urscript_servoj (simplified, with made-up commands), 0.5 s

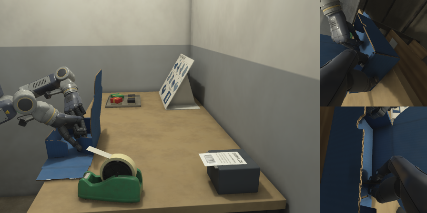R joints 17 22 -37 93 15 -61 -47, 569 -89 29, 47 -25 -85, 52 85 5, 0, tips 12 36 124, 23 49 125, 7 49 123, -10 42 56, -22 42 51. L joints 9 25 -8 88 43 -89 -93, 531 112 34, 42 -4 -91, 3 100 -3, 7, tips 14 -47 123, 23 -69 124, 7 -67 126, -10 -44 56, -22 -42 51. Torso joints 530. Base. Camera 768 -1007 422, 8 96 -27, 100 -9 -1
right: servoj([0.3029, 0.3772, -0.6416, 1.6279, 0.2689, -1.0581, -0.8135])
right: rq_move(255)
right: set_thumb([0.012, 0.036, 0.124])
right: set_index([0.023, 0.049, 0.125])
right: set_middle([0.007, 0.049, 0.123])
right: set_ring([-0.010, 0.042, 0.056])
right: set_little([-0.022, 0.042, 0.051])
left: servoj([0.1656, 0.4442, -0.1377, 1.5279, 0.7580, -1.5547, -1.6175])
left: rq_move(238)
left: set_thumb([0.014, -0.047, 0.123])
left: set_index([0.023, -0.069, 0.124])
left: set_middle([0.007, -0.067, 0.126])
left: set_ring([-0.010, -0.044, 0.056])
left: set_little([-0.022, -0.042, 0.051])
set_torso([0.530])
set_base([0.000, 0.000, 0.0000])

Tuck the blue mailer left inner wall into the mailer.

right: servoj([0.3064, 0.3835, -0.6399, 1.6527, 0.2844, -1.0971, -0.8180])
right: rq_move(173)
right: set_thumb([0.014, 0.018, 0.123])
right: set_index([0.023, 0.073, 0.124])
right: set_middle([0.006, 0.070, 0.125])
right: set_ring([-0.010, 0.041, 0.060])
right: set_little([-0.022, 0.041, 0.053])
left: servoj([0.1577, 0.4627, -0.1398, 1.5519, 0.7583, -1.5800, -1.5800])
left: rq_move(141)
left: set_thumb([0.015, -0.017, 0.123])
left: set_index([0.024, -0.084, 0.125])
left: set_middle([0.007, -0.078, 0.126])
left: set_ring([-0.010, -0.042, 0.060])
left: set_little([-0.022, -0.041, 0.054])
set_base([0.000, 0.000, 0.0002])
